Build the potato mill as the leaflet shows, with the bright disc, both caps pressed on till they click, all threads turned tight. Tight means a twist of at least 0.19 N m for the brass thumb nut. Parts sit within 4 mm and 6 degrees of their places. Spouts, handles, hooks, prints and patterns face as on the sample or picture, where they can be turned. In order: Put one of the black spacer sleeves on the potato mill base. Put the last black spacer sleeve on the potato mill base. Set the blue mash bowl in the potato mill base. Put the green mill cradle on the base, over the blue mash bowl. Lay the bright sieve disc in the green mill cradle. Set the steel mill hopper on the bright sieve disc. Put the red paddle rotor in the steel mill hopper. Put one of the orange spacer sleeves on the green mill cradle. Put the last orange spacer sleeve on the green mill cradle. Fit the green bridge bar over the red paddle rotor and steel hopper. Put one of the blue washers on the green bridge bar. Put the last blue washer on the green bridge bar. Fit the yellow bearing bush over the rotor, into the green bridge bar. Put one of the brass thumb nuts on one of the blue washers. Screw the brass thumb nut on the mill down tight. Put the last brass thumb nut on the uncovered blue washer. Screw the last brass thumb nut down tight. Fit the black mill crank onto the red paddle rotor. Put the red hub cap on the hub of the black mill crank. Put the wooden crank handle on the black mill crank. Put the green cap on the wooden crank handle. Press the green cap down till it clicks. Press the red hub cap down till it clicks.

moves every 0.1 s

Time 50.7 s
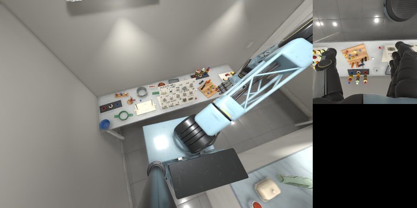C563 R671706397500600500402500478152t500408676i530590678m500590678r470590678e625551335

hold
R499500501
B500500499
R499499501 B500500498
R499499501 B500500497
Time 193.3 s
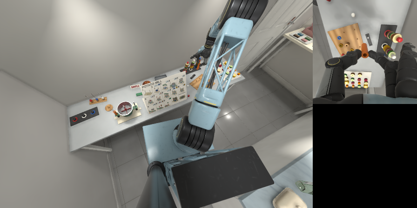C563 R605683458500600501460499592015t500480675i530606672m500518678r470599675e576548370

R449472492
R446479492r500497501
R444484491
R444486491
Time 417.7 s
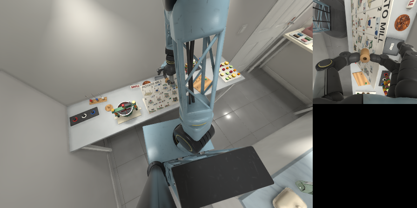C563 R517665389495600498460500592020t500477657i530594677m500521659r470595676e512508319

R445495476
R445494475
R445495475
R445494476
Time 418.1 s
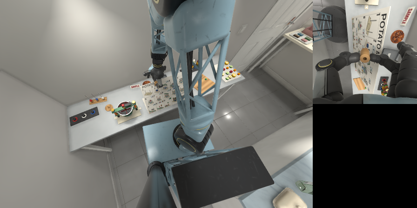C563 R495663379495600498460500592020t500477657i530594677m500521659r470595676e509506309

R445495476
R445495475499499502500e489498483
R445495475
R445496475
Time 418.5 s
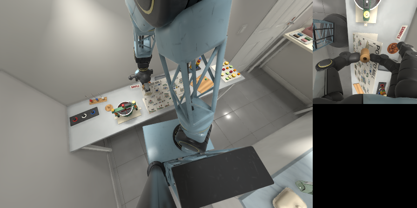C563 R473661370494600497459500591020t500477657i530594677m500521659r470595676e504505301

R446499476
R446505476
R447511477
R453523479499500502500e468513499
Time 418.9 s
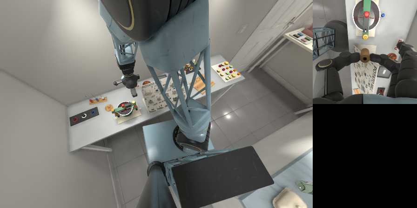C563 R453663361494600497459500591020t500477657i530594677m500521659r470595676e496507298

R462531483e465517505
R478533490t500505499m500490495r500499500
R490528496
R499516500
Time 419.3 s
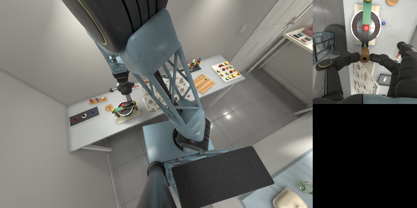C563 R442676356493600496459501591020t500477658i530594677m500521659r470594677e484513300

R501506500
hold
hold
hold
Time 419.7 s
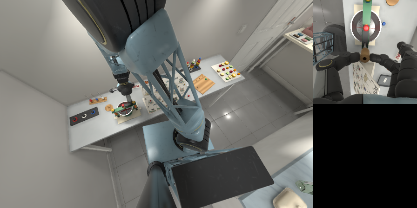C563 R442677356492600496459500591020t500477658i530594677m500521659r470594676e483514302

R500509500498500499500
R499518499497500498500
R499522500
R499519500
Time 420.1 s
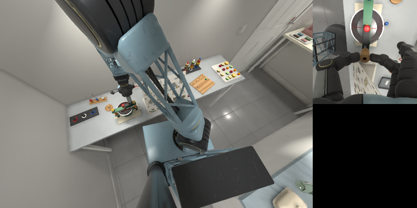C563 R442683356494600493459504591020t500477658i530594677m500521659r470594676e479517305

R500516499
R500517498
R498522500
R498525499
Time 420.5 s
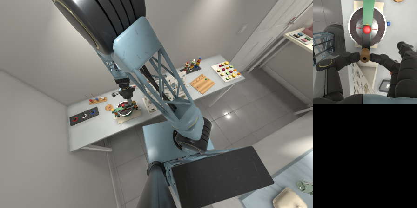C563 R442690356494600493459504591020t500477658i530594677m500521659r470594676e475521310

R499522499
R500515499
R500507500
hold
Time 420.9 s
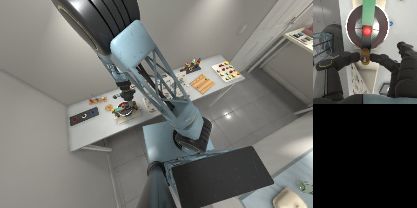C563 R441697355494600493459504591020t500477658i530594677m500521659r470594676e471525314

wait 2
Rt500503499m500495498
Rt500500501m500499500
Rt500499500m500501500
hold
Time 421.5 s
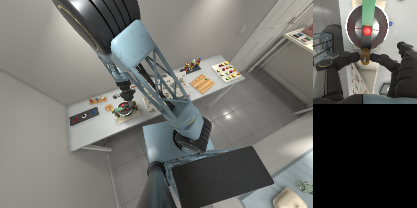C563 R441697355494600493459504591023t500476659i530594677m500522660r470594676e471525314

Rt500499499m500501499
Rt500498499
Rt500494500i500502499m500505500r500502499
Rt500494500i500516492m500505500r500515492
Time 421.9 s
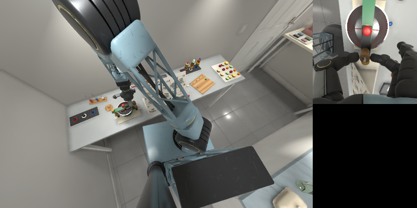C563 R441697355494600493459504591026t500474658i530594677m500523659r470594676e472525314

Rt500496500i500517491r500517491
Ri500517490r500517490
Ri500514490m500500501r500516489
Ri500513490r500514490
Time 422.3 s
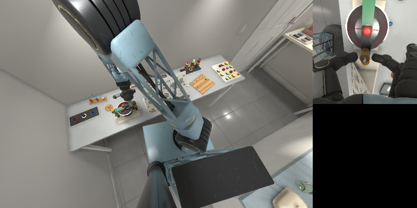C563 R441697355494600493459504591034t500470658i530616664m500528660r470616664e472525314

Ri500510491r500510492
Rt500501500i500506494r500505495
hold
R500498500t500502500i500502498m500499500r500502498
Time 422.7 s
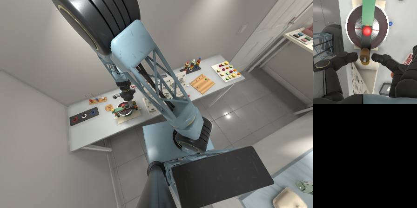C563 R441697355494600493459504591033t500470658i530623657m500527660r470623657e472525314

R501490500t500501500i500501500
R502478500e509488485
R508463502500501500500e519479477
R514453505500502500500e529474474
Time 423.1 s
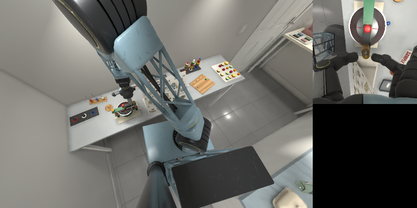C563 R442689355494600493460504591032t500471658i530625657m500526660r470625656e476520309

R526451509e537472478
R536457512500502499500
R546468515500503499500
R552478517501503499500i500500499
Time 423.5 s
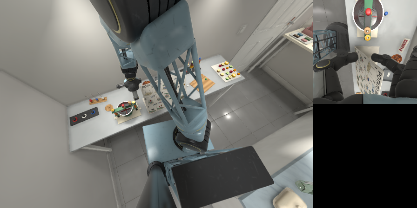C563 R458671361493600494463503593032t500471658i530624657m500526660r470625656e491510302

R557488519501502499500
R558494519500502499500i500501499
R557499519500503499500
R557502519e514498511
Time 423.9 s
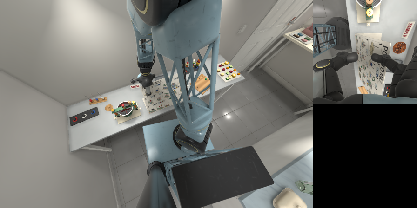C563 R478668367493600495466502594032t500471658i530625656m500526660r470625656e502506305

R558503519501502499500
R558503519501502498500
R558502519501503498500
R557502520501503499500
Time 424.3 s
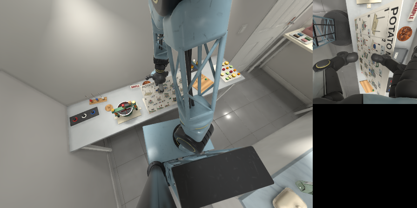C563 R501669375494600496469502595032t500471658i530625657m500526660r470625656e508506310

R557502520501503499500
R557503521
R556503521500502499500e509506522
R556503523500503499500e508507524
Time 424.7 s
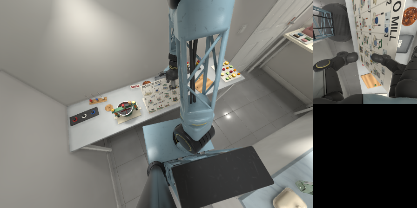C563 R527670384494600497473502596032t500471658i530625657m500526660r470625656e514507319

R555502524501503499500e510508525
R555502525501502499500
R554502526501502499500
R554503528501503499500
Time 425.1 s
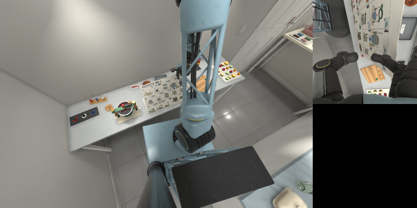C563 R546671393495600498475501597032t500471658i530625657m500526660r470625656e520511330

R553502530501503499500
R553502530501503499500
R551502532501502499500e513517531
R550502533501502499500
